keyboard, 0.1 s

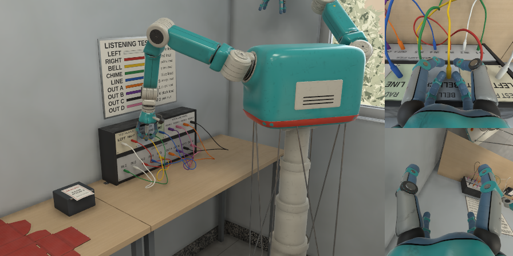R 403 -33 1953, -13 98 12, -91 -7 -40, 126, tips 0 -73 123, 72 0 123, 0 72 123, -72 0 123. L -213 524 1614, -12 99 11, 7 12 -99, 24, tips 0 21 123, 19 0 123, 0 -17 122, -18 0 123. Base. Camera 1485, 0 29 96, 100 1 0

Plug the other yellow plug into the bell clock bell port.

L> d5 r11 s5 z37 middle 0 -3 0
